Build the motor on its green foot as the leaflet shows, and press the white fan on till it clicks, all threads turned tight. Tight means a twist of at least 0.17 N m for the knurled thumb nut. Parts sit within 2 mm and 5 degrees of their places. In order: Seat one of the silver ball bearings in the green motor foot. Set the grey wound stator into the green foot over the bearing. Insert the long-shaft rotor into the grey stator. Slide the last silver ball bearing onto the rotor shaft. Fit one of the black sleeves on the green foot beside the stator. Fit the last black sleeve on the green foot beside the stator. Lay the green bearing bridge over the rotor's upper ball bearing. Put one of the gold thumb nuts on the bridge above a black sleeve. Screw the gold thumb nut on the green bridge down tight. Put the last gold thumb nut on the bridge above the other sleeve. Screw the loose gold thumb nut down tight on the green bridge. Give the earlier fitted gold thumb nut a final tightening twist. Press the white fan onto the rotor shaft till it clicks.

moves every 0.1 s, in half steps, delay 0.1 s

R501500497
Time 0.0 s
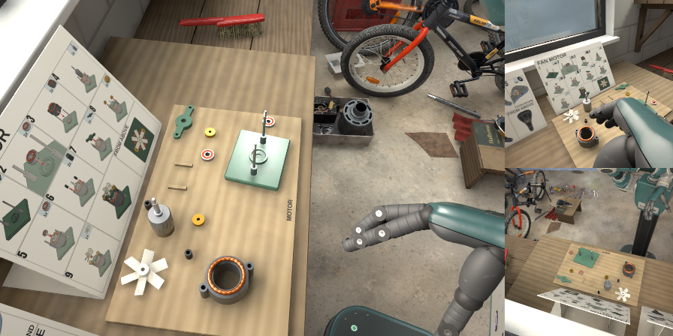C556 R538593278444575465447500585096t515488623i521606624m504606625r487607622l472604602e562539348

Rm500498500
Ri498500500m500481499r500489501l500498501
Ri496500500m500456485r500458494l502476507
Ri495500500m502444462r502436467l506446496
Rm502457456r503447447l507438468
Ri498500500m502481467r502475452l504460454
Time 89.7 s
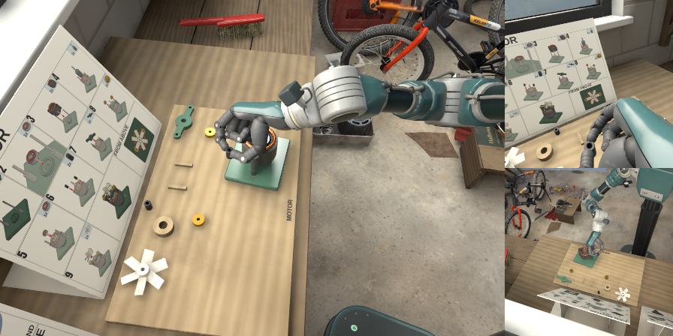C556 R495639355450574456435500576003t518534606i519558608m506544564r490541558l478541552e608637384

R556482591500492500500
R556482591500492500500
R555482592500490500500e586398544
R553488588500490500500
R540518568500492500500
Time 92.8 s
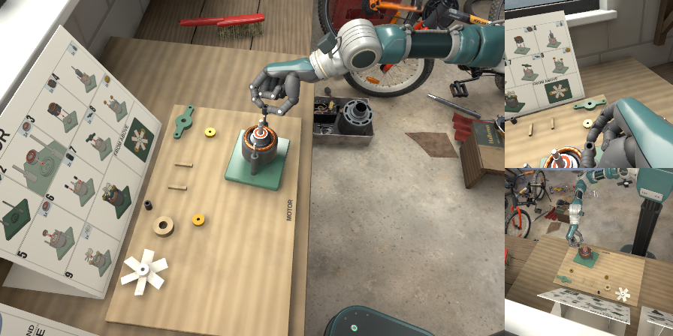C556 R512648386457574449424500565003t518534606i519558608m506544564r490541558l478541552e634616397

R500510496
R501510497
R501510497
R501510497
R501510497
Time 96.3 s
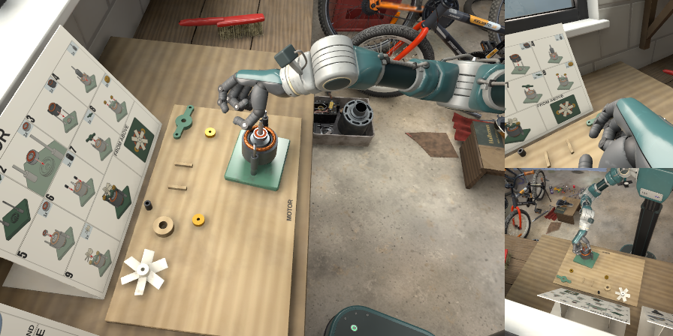C556 R492641372445574462443501582012t517528606i517566608m506544574r490541565l478539560e612633388

R415520434502534499500e388548422
R415522434503534501500e391534418
R415522434503534501500e396522414
R415522434500534500500e398512409
R418528435500534500500e402494422
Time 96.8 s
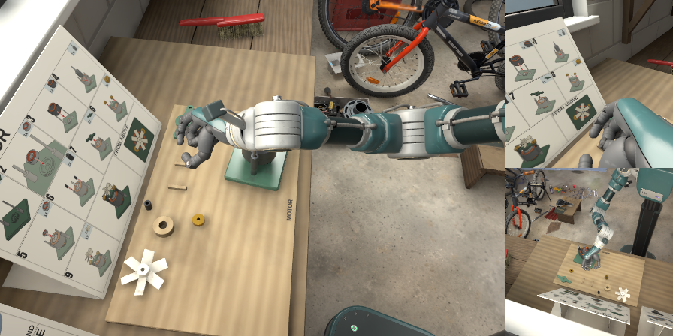C556 R470646356436574480470500595012t517528606i517566608m506544574r490540566l478539560e584644367

R433546444502536499500e418486435
R451564458502536499500e440490436
R474580474500534500500e465502439
R492584486500530500500
R500568496500522500500
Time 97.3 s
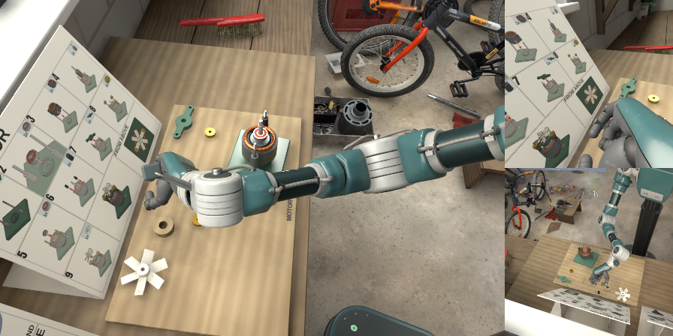C556 R456662347433574500500500600012t517528606i517566608m506544574r490540566l478539560e566643348

R503544497500514500500
R502520499500508500500
R501506497
hold
hold
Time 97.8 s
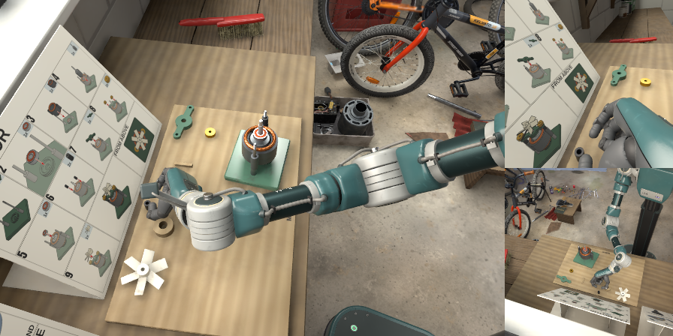C556 R456670347434574506510500600012t517528606i517566608m506544574r490540566l478539560e565645342

R492500497
R482504499
R478512499
R482520499
R490524498
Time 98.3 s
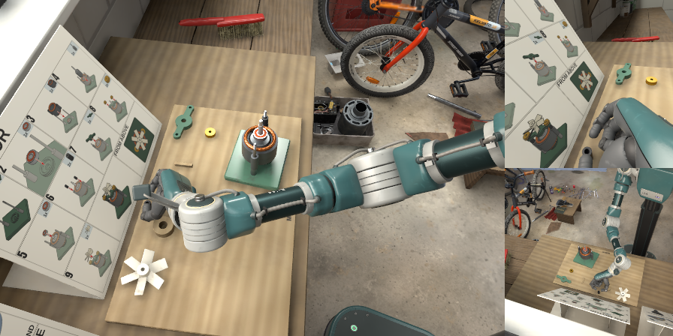C556 R453672347434575506510500600012t517528606i517566608m506544574r490540566l478539560e562643341

R498524496
R503520497
R501514497
hold
hold
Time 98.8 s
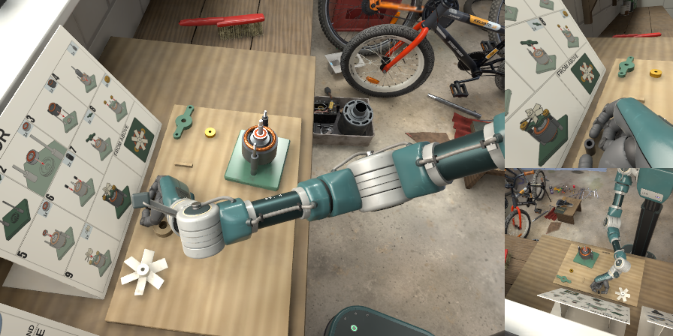C556 R452677346434575506510500600012t517528606i517566608m506544574r490540566l479539560e562643339

hold
R501496497t500505500i501495500
R501492497
R501492497i501495500
Rt500502500i500495500
Ri500495500
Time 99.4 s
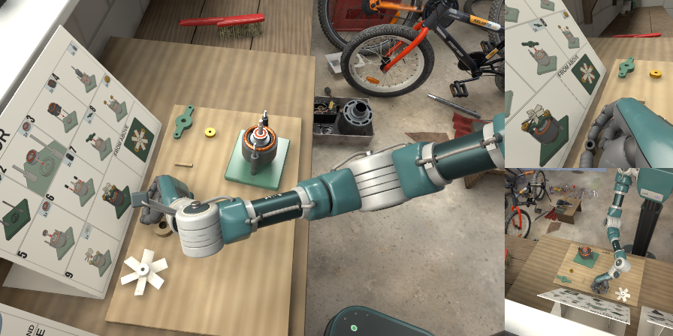C556 R452676346434575506510500600006t517532606i518562608m506544574r490540566l478539560e562643339

Rt500501500i500495500
R501498497t500499499i500499499
Rt501501498i501498498m500500499r500500499l501500499
Rt501503498i501497497m500500497r500500497l501500497
hold
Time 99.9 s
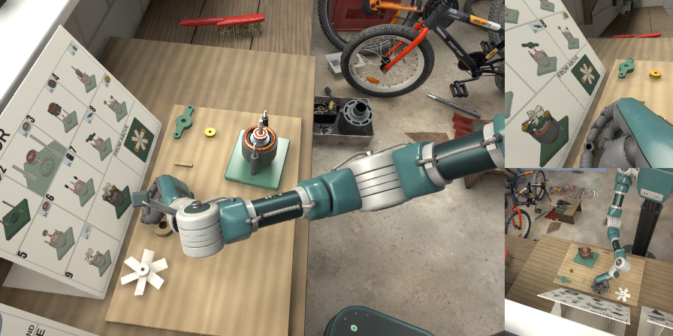C556 R452676346434575506510500600004t517532606i518558608m506544574r490540566l479539560e562643339

Ri500496499m500500497r500500497
Rm500500497r500500497l500500498
Rm500500497l500500498
Ri501496498m500500497r500500497l500500498
R501496497t499502499m500500497r500501497l501501498
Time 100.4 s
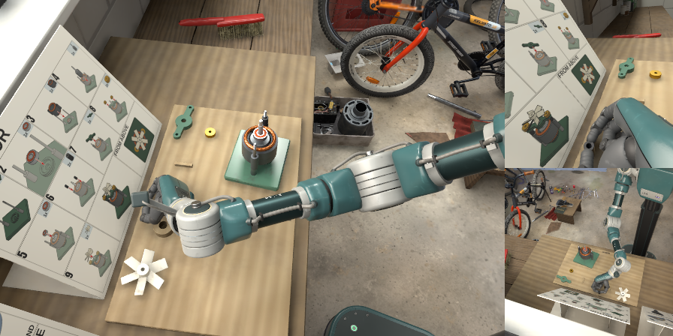C556 R452676346434575506510500600002t518534606i518558608m507544569r490540561l479539556e562643339

R501484497
R504466498m500501498l500501498e496492511
R509442501e497492519
R517426504m500501499r500501499l500501499e500494520
R543428510500510500500e514506518
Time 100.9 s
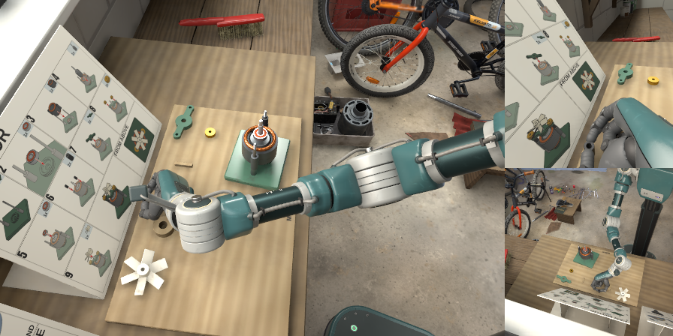C556 R452669346434574506510500600002t518534606i519558608m507545565r490541558l479541553e561642341

R572442517500518500500e527516517
R592456522500524500500e538522518
R596462522502524499500
R595466525502524499500
R595466525500524500500
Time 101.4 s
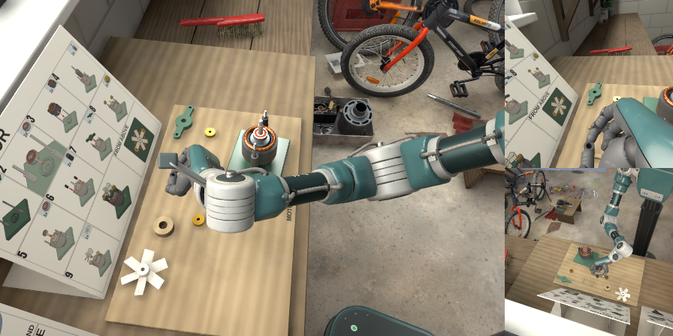C556 R470654351435574516524501597002t517534606i519558608m507545565r490542558l479541552e569646346

R595466525500524500500
R596466522502522499500
R595466523502522499500e542530467
R593466523500524500500e546542424
R589470521499524498500e540538411
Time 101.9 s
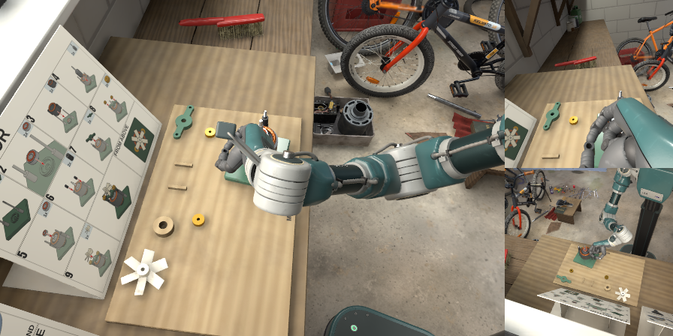C556 R494645359439574528542500591002t517534606i519558608m507545565r490542558l479541552e580652347

R580478520502522499500e534526427
R551500513502518499500e525516452
R521518504502512499500
R504518498502508499500
hold
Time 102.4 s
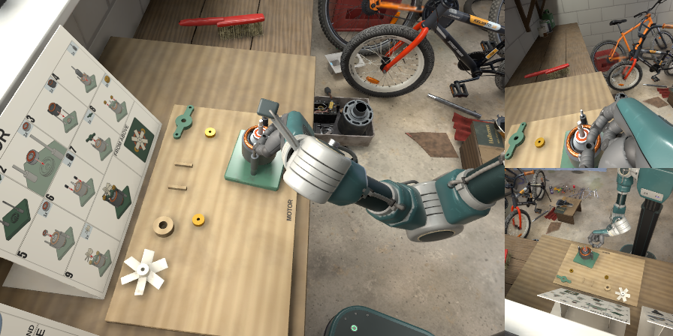C556 R511643364444574537556501583002t517534606i519558608m507545565r490542558l479541552e588658332

hold
Rt501501500i501495497r500501499
hold
R498500501501500497500
R493500503
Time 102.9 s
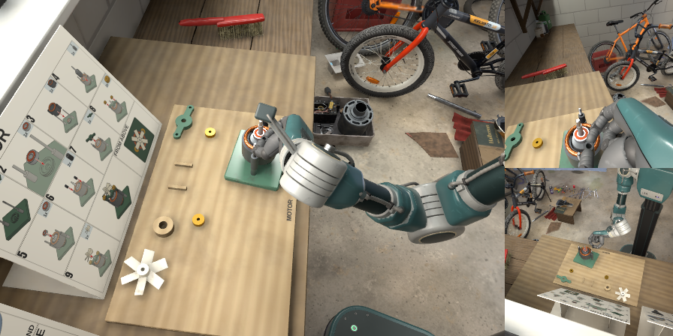C556 R511644363445574538557500582003t518534606i519558608m507545565r490542557l479541552e588658331

R491500504500500496500
R490500502500500496500
R490500502500500496500
R490500502500500496500
R493502503
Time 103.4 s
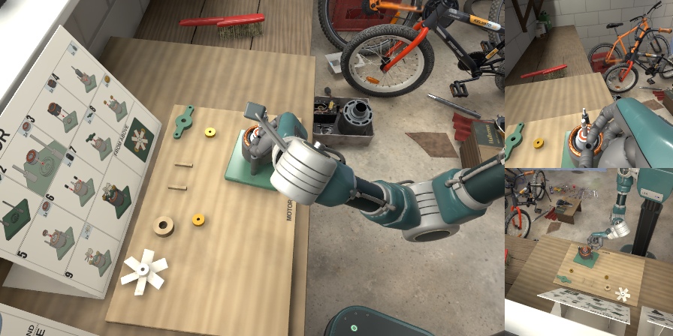C556 R508644365448576538557498582003t518534606i519558608m507545565r490543557l479541552e585657332

R494502502501500497500
R498504501
R499504498
R501506497
R501504497
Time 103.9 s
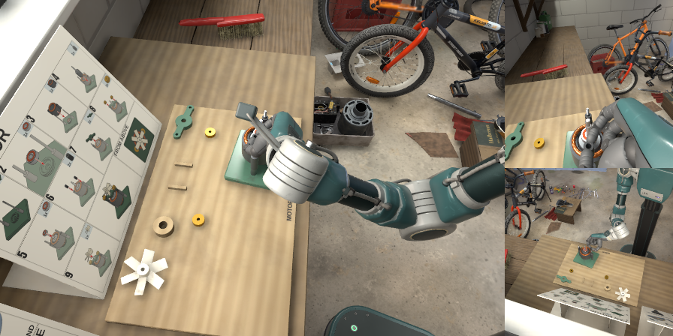C556 R507645366449577538557497582003t518534606i519558608m507545565r490543557l479541552e584657332

R501506497
R501508497
R501510497
R501510497
R501510497
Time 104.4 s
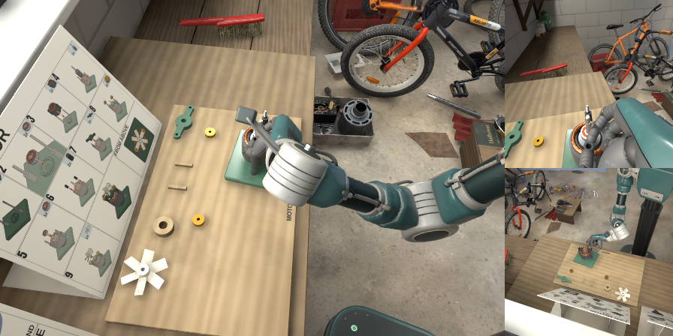C556 R507647366449577538557496582003t518534606i519558608m507545565r490543557l479541552e585657331

R501510497
R501510497
R501512497
R501512497
R501510497
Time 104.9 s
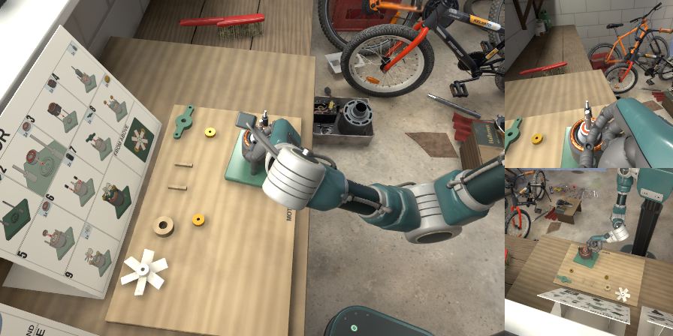C556 R507650366449577538557497582003t518534606i519558608m507545565r490543557l479541552e587658331

R500510496
R500510496
R501510497
R501510497
R501510497e505500507
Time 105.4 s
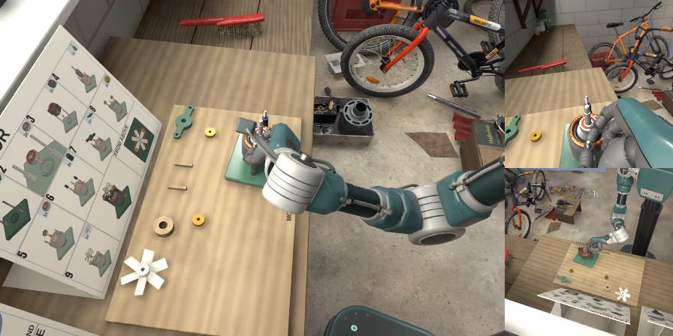C556 R507653366449577538557497582003t518534606i519558608m507545565r490543557l479541552e588658330

R500510496
hold
hold
hold
R503498497i500498499
R503496497t500500499i500499500
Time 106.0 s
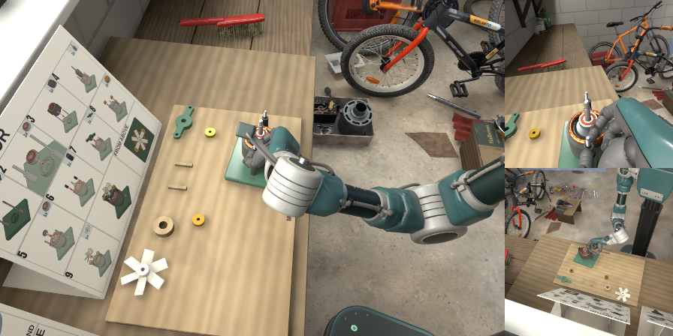C556 R507655366449577538557496582003t518534606i519558608m507545565r490543557l479541552e590658331

Rt500499500i500501500
R501498497500500500500t500498500i500502500
Rt500497500i500502499
R501498497t500497500i500503499
Ri500504500m500500501r500500501l500500501
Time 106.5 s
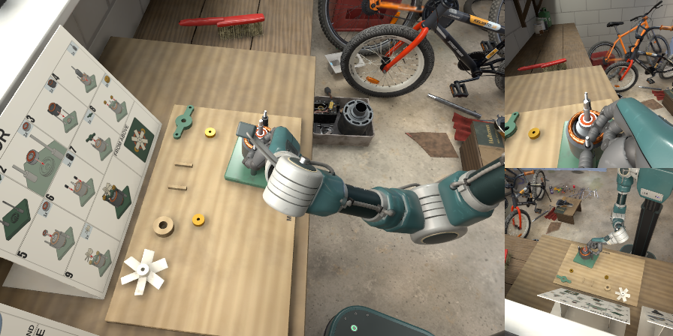C556 R507655366449577538557497582006t518532606i519560608m507545565r490543557l479541552e590659331

R501498497i499503500m500499505r500500503l500498503
R501496497t499500500i499502500m500499507r500500504l500499503
R501488497m500499507r499500504
R501474497r500498505l500500502
R501460497
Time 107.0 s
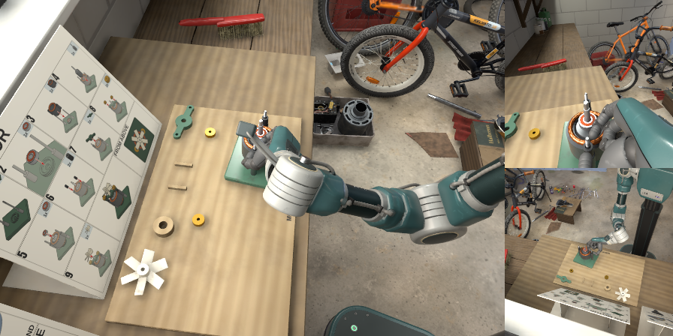C556 R507654366449577538557497582009t518530606i518564608m507544571r490542561l478540555e589658331

R501448497m500500501r500498504l500500502
R502436499r500500502
R502432499m500500501r500500501l500500502e461486486
R500444500e466490476
R500464496e475492478
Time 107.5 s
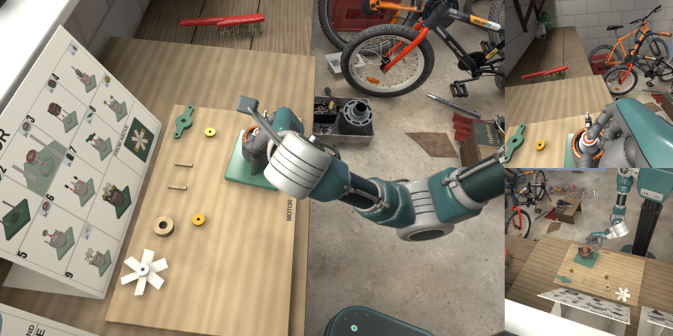C556 R507641366449577538557497582009t518530606i518564608m507543574r490540566l478540558e582656331

R501482497l501499501e489496489
hold
hold
hold
hold
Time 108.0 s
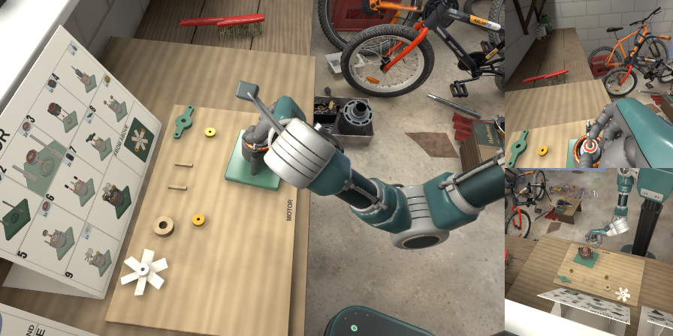C556 R507636366449577538557497582009t518530606i518564608m507543574r490540566l479539559e579655327

Rt500497504i499504506m499500504
R501498497t500486514i498517515m499503521
Rt500472518i502531517m498523542
Rt499467513i503535509m500555545
Rt499471504i507524502m500551531
Rt498483499i506511499m502541510
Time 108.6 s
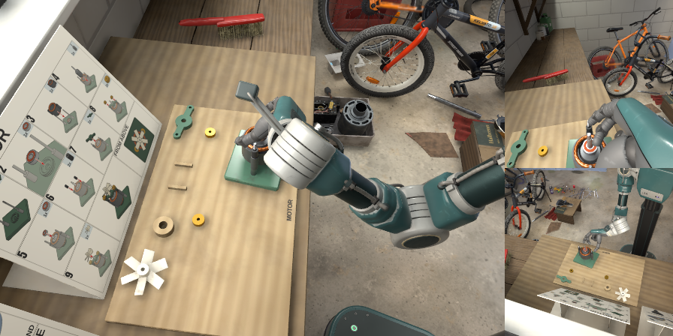C556 R507636366449577538557497582074t517500625i519599625m504577622r490540566l479539559e579655327

Rm501519500
hold
hold
R497486499500498500500t499502501i500497501m500497500
R494476502501494497500t499508501i500492501m500490500
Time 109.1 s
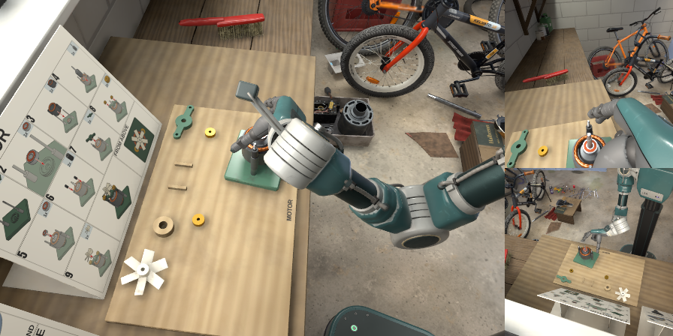C556 R507636366449577538557497582096t516488623i524605624m506606625r490540566l479539559e579655327

R484484513503482492500t500511501i500488501m500487500e492494532
R475504524505470487500t500514501i500490500m500488500e506498550
R470518532504464485500m500488500e516500552
R470520530504462485500i500494499m500488500e517500545
R469518529505462487500t500503498i500490499m500489500
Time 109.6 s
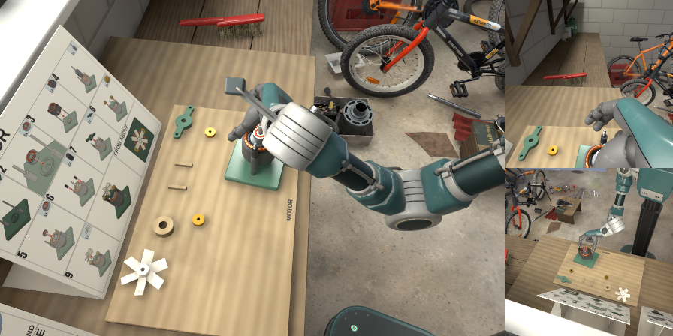C556 R501636371450581529537490592071t515504626i524592626m506588625r490540566l479539559e578654336

R469518529505462487500t500507499i500489500m500495500
R468518531504464485500t500510500i500496500m500497500
R468518531504462485500t500504500i500496500e510490550
R467520529504462485500t500504500i500498500e513486562
R467520529506462484500m500498500e513484560
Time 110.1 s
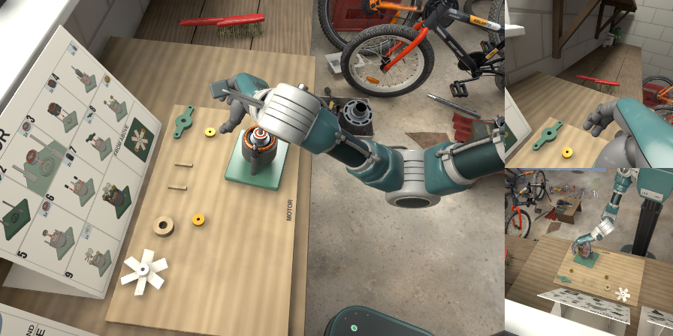C556 R492641379454587516503483599054t515512624i524581625m506580625r490540566l479539559e582653346

R467520529506462484500t500507500i500496500m500496500r500500497l500500498e509482551
R467518529505462487500t500501500i500499500m501500500r499500500l500500501e506482545
R467518529505464487500r500500501l500500501
R467518529504464485500t500498500i500502500m500502500l500500501
R467520529504462485500
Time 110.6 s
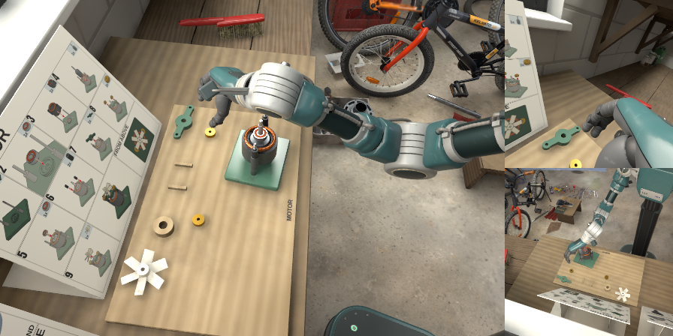C556 R484646387462592507469480593049t515515624i524578625m507579625r490540566l479539560e583648360

R467520529504462485500
R467520529505462487500
R465518530505462487500
R464520528504462485500
R466520528504464485500
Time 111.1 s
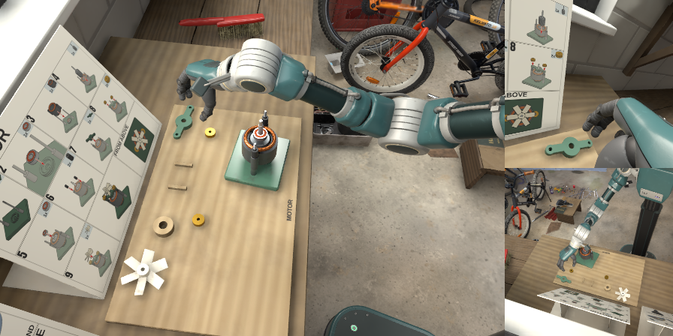C556 R475652395475597500437484576050t515514624i524579625m506579625r490540566l479539560e581641369

R466520528504464485500
R466520528505462487500
R469522524505462487500
R476526519506462484500
R485532511506462484500
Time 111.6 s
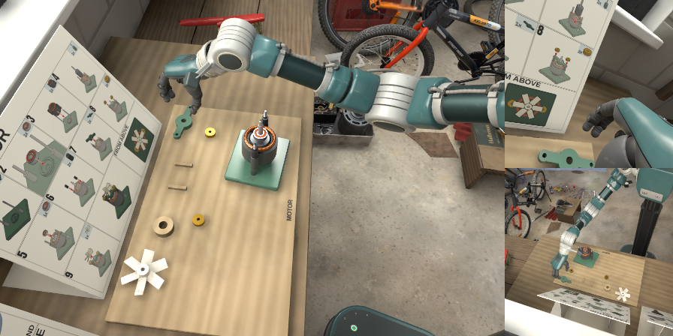C556 R467658403489599498414491551050t515514624i524579625m506579625r490540566l479539560e574632375

R493536503505464487500
R497532499504472489500
R499522498503480492500
R500512496
R502502495500496500500
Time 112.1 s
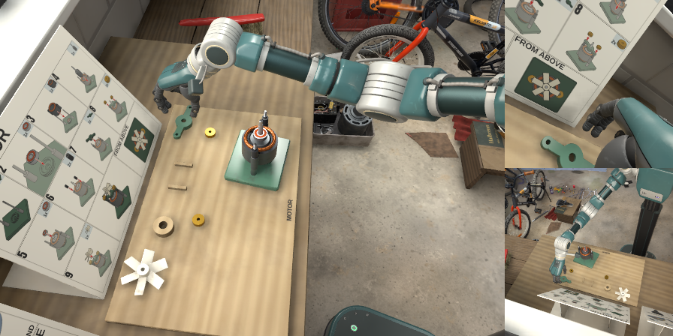C556 R465666404500600500404500527050t515514624i524579625m506579625r490540566l479539560e568626377

hold
hold
R506512498
R509526496502502499500
R509534496
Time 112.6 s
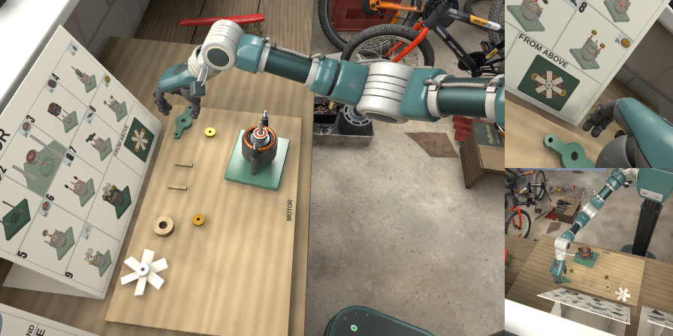C556 R466668404500600500404500527050t515514624i524579625m506579625r490540566l479539560e569627377

R504532494
R502526495
R501518497
hold
R502504499
